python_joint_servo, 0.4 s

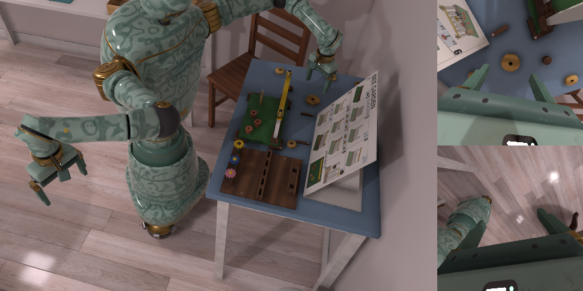R joints 115 10 70 113 27 126 9, 241 -565 227, 0 0 -100, 0 -100 0, 110. L joints 119 60 -112 89 129 -100 -51, 538 395 98, 0 0 -100, -95 32 0, 86. Torso joints 243. Base. Camera 877 -776 1038, -37 54 -76, 81 59 3
right.servo_j([2.003, 0.179, 1.222, 1.964, 0.467, 2.201, 0.152])
right.gripper.move(0.110)
left.servo_j([2.078, 1.051, -1.955, 1.557, 2.255, -1.737, -0.896])
left.gripper.move(0.086)
torso.move(0.243)
base.move(0.000, 0.000, 0.000)

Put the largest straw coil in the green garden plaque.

right.servo_j([2.003, 0.179, 1.222, 1.964, 0.468, 2.200, 0.152])
left.servo_j([1.987, 1.064, -1.955, 1.533, 2.171, -1.637, -0.897])
